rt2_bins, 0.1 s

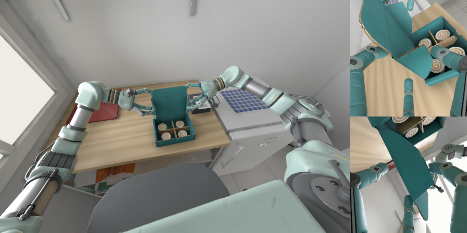R 519 -194 1016, 6 89 -45, -47 42 78, 77, tips 0 -46 147, 41 23 146, -40 23 146. L 530 -24 1015, -6 -89 -46, -100 6 0, 78, tips 0 49 146, 40 -23 147, -40 -23 146. Base. Head -15 48. Camera 103 -22 1398, 64 -17 -75, -26 -97 0

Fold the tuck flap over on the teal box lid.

0 127 127 128 128 128 128 118 128 128 128 128 128 128 128 128 128 127 130 128 128 128 128 118 128 128 128 128 128 128 128 128 128 128 128 128 128 128
